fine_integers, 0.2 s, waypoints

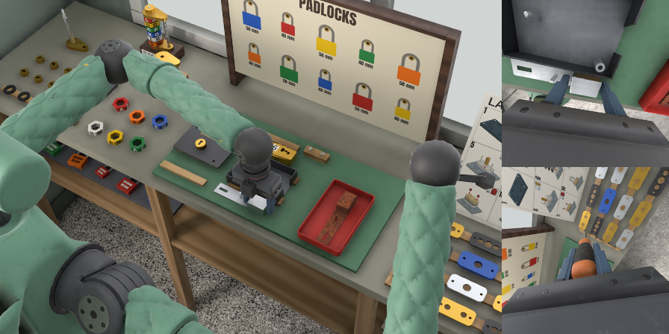R 570 -698 281, 44 0 -90, -75 -55 -36, 29. L 525 -285 33, 0 0 -100, 0 -100 0, 59. Camera -283 -877 1361, 52 39 -76, 54 -84 -6
57046,-69753,28069,-25278,13667,-5816,2904,52504,-28500,3344,31393,-23,2,5861

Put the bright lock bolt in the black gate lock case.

57050,-69723,28106,-25273,13663,-5822,87,52549,-28476,3299,31389,-19,6,1861
